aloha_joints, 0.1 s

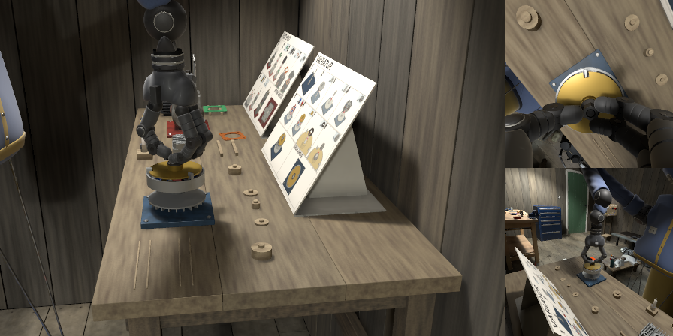R joints 128 24 -124 128 -57 17 -147, 583 -65 114, 1 0 -100, 92 -40 0, 10, tips 0 -19 158, 15 16 160, -15 12 161. Torso joints 572. Base. Camera 827 -1050 456, -9 94 -34, 100 9 0
[2.228, 0.420, -2.157, 2.234, -0.988, 0.291, -2.572, 0.07, 0.000, -0.019, 0.158, 0.015, 0.016, 0.160, -0.015, 0.012, 0.161, 0.572, 0.000, 0.000, 0.000]

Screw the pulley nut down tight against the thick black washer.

[2.206, 0.430, -2.127, 2.232, -1.021, 0.287, -2.145, 0.00, 0.000, -0.014, 0.157, 0.015, 0.011, 0.159, -0.015, 0.010, 0.159, 0.572, 0.000, 0.000, 0.000]
